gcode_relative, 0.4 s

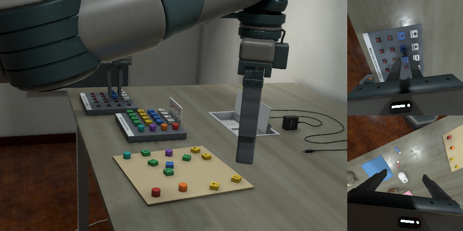R 673 -340 283, 0 0 -100, 29 96 0, 128. L 404 769 53, 0 0 -100, 97 23 0, 29. Base. Camera 491 -1001 534, 9 95 -31, 100 -7 5

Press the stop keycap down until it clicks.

T2 G91 G1 X0.2 Y-0.8 Z2.7
